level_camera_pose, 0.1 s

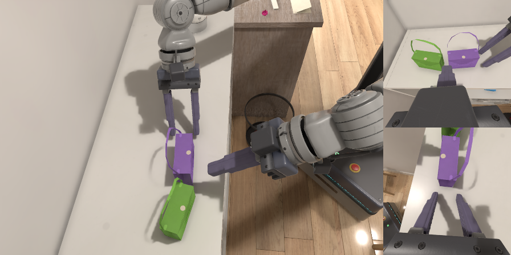R -69 539 334, -1 86 -50, -100 0 2, 40. L -5 477 211, -80 61 2, 3 0 100, 0. Camera 1615, -8 85 53, 100 10 0
R483635333499586450400500502040 L499619303420561502503500600000

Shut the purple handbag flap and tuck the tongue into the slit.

R487633338494583445400495504080 L502619301421561502503500600040
